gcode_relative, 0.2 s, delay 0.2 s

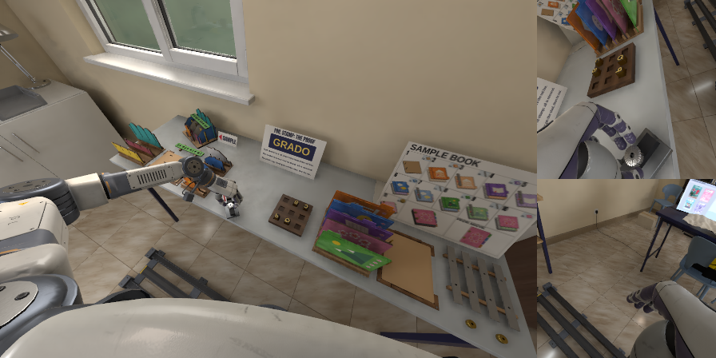R -47 -681 956, 1 -38 -92, -100 -2 0, 96, tips 15 -12 123, 21 106 124, 4 106 125, -13 107 122, -28 104 102. L 483 232 804, -1 1 -100, -13 99 1, 29, tips 15 -25 124, 24 -69 125, 7 -69 126, -10 -40 66, -22 -40 59. Base. Head 10 50. Camera 126 13 1428, 63 11 -77, 17 -99 0

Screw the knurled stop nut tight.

T2 G91 G1 X-0.8 Y-0.3 Z-0.2 A-0.3 B0.1 C14.2 S28.4
